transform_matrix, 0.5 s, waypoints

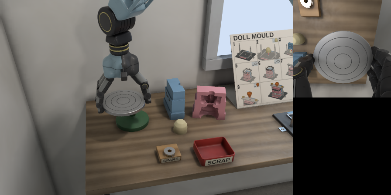R 710 392 144, 0 0 -100, -10 99 0, 142, tips 0 -81 178, 30 79 180, 0 84 178, -30 78 180. Camera -65 332 639, 85 -2 -53, -4 -100 -2
matrix: -0.995 -0.101 0.003 0.710 -0.101 0.995 -0.004 0.392 -0.002 -0.005 -1.000 0.144; gripper: 0.142; thumb: 0.000 -0.081 0.178; index: 0.030 0.079 0.180; middle: 0.000 0.084 0.178; ring: -0.030 0.078 0.180

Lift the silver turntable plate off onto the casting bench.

matrix: -0.992 -0.124 -0.006 0.628 -0.124 0.992 -0.008 0.419 0.007 -0.007 -1.000 0.075; gripper: 0.127; thumb: 0.000 -0.050 0.182; index: 0.030 0.065 0.183; middle: 0.000 0.061 0.183; ring: -0.030 0.064 0.183
